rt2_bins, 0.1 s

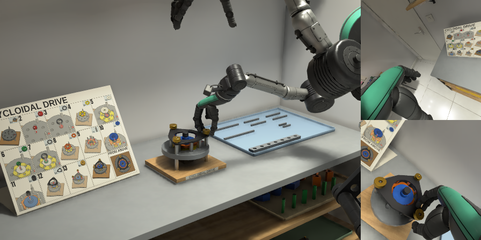R 494 -315 930, 1 0 -100, 66 -76 1, 30, tips 15 24 124, 24 69 125, 6 69 125, -10 41 64, -22 39 59. L 540 188 1366, 0 1 -100, -100 0 0, 96, tips 15 12 123, 21 -106 124, 4 -106 125, -13 -107 122, -28 -104 102. Base. Camera 624 1385 1572, -2 -94 -34, -100 3 0

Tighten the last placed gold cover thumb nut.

0 128 128 130 128 128 128 176 128 128 128 128 128 128 128 128 128 128 128 128 129 128 129 128 128 128 128 128 128 0 128 128 128 128 128 128 128 128 128 128 128 128 128 128 128 128 128 128
